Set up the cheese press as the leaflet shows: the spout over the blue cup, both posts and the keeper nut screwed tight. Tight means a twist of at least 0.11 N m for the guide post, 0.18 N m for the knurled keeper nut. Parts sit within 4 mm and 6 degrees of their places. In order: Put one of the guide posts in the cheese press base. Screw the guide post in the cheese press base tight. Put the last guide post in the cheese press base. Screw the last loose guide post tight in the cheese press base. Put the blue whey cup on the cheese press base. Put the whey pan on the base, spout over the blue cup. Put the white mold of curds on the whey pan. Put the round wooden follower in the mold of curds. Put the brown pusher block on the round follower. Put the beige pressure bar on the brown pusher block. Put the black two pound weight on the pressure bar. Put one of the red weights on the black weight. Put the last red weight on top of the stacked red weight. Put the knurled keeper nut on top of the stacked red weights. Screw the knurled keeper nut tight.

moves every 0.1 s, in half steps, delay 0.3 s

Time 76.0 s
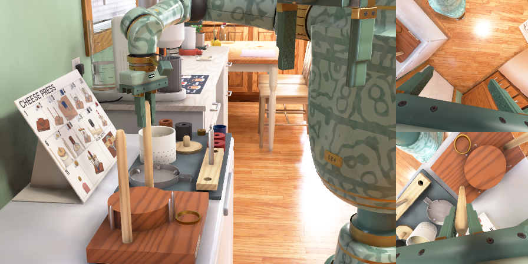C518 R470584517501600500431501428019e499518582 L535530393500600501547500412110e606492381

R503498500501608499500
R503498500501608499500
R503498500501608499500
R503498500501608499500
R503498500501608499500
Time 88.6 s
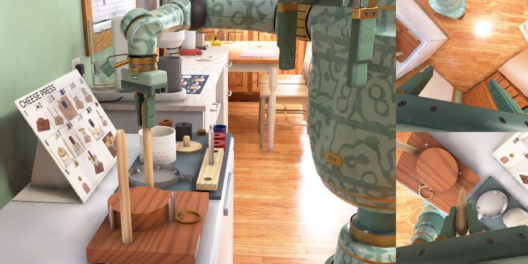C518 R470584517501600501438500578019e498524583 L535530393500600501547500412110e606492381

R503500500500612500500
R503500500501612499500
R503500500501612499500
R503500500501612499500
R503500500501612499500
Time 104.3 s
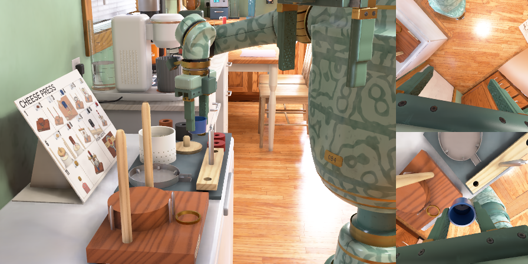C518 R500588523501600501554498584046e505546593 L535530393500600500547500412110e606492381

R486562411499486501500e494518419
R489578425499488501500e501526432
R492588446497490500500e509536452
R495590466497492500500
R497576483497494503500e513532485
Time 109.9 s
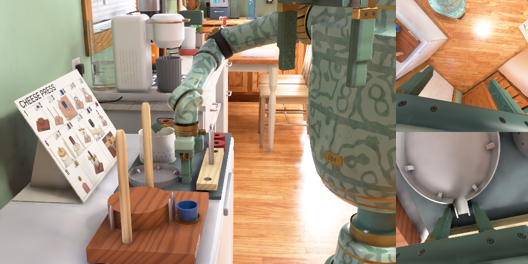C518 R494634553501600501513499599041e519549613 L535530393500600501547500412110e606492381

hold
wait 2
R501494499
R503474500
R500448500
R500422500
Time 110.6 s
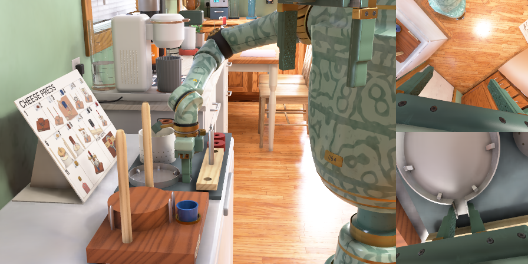C518 R494634553501600501513499599025e519549613 L535530393500600501547500412110e606492381

R500402497
R499392496
R500390494
R502388490
R502388487e493462501
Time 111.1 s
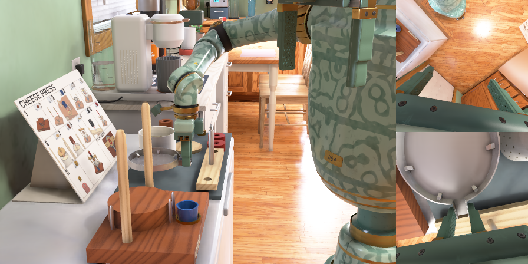C518 R494619553501600500513500599025e520543616 L535530393500600501547500412110e606492381

R499388482e486462494
R498390477
R499392470
R499394462
R498400449
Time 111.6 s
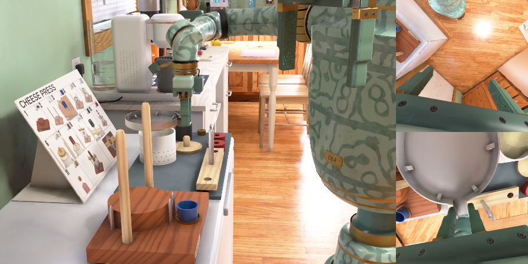C518 R493590550501600500513500599025e519533617 L535530393500600501547500412110e606492381

R497408436499500501500
R497428419
R497448405
R498468397
R496480392
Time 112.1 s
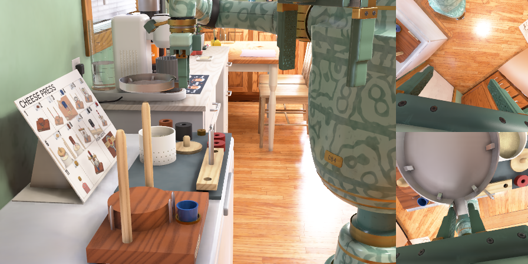C518 R492564538501600500513499599025e510525606 L535530393500600501547500412110e606492381

R495490391
R495500391
R495520397
R495544408
R496572432
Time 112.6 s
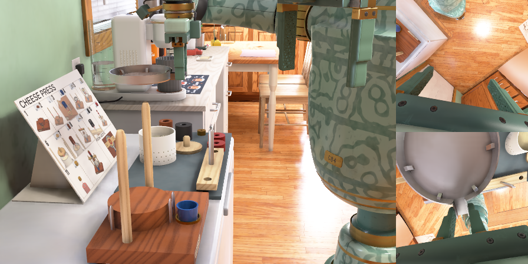C518 R491556512501600501513499599025e498519580 L535530393500600501547500412110e606492381

R498596458
R498608477499502501500
R499610487
R500610492
R499610493
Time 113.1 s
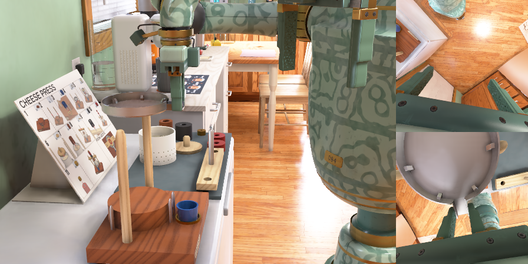C518 R490570491501600501513499599025e495527561 L535530392500600501547500412110e606492381

R499606496e514570500
R500598500
R500578503
R500554503
R500528503
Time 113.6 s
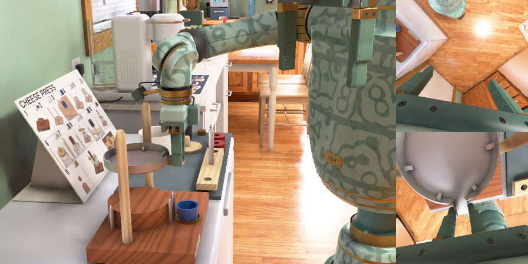C518 R490598488501600501514499599025e497545559 L535530393500600501547500412110e606492381

hold
hold
hold
R501498501500500503500
R500500500
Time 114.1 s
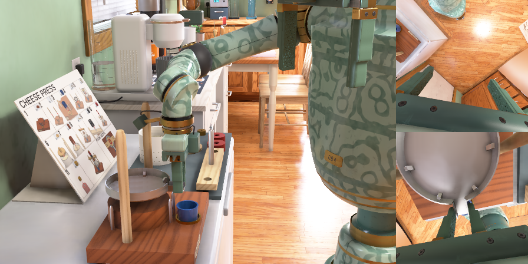C518 R490611488501600500514500599025e499552559 L535530393500600501547500412110e606492381

R500506500
R500514500501500501500
R500520500
R501522499
R500520500
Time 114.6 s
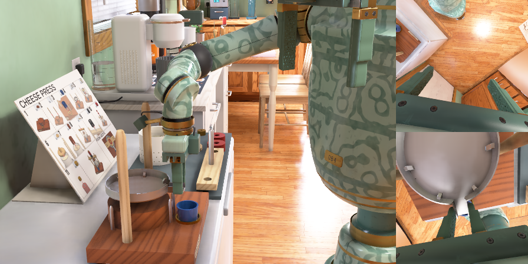C518 R490612488500600500514500599025e499552559 L535530393500600501547500412110e606492381

R500516500
R501510501
R501502501
hold
hold
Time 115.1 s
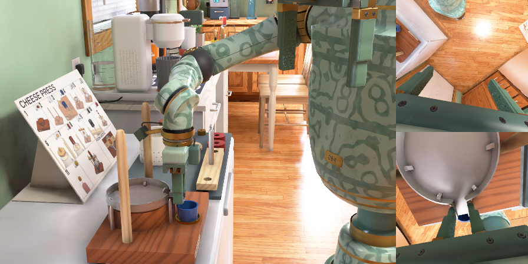C518 R490618488500600501513499599025e500555558 L535530393500600501547500412110e606492381

hold
R500500500500500500516
hold
hold
hold
R501494501
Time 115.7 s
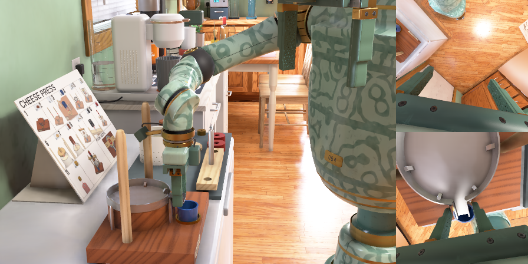C518 R490618488500600501514499599041e500556558 L535530393500600501547500412110e606492381

R500474503
R500452506500498500500
R503426517500496500500
R504412533500496500500
R502414557500496500500
R501428579500494500500
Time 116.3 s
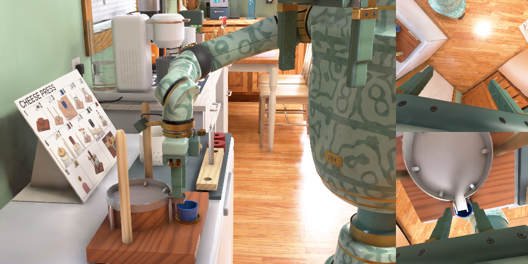C518 R490611489500600501513499599041e499553559 L535530393500600501547500412110e606492381

R501446596501494499500
R501464605501494499500
R497480609500494497500
R494490612
R488502612501496499500
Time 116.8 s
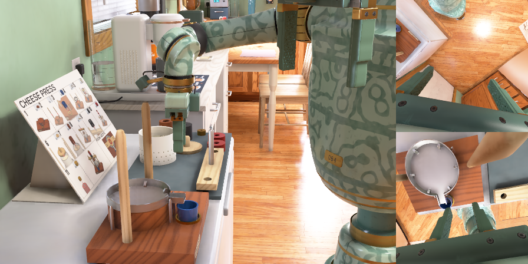C518 R490592507499600500508500600041e498541576 L535530393500600501547500412110e606492381

R482510611501494499500
R478516610501494499500
R473520607
R469524603500496500500
R467528601500494500500
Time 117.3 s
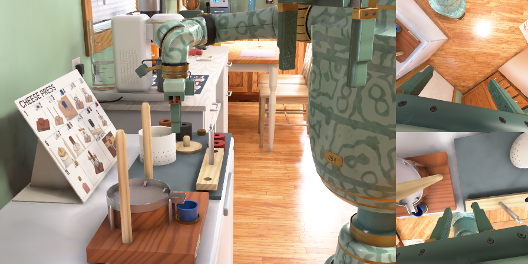C518 R487592536500600500503500600041e508537602 L535530393500600501547500412110e606492381

R463532600
R462534598501496501500
R462536593501496501500
R465534584500496500500
R472526566
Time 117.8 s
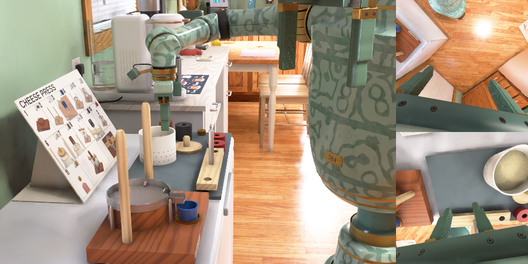C518 R478599562501600499499501600041e521535618 L535530393500600501547500412110e606492381

R479518545501498501500
R490508521
R498502507
hold
hold
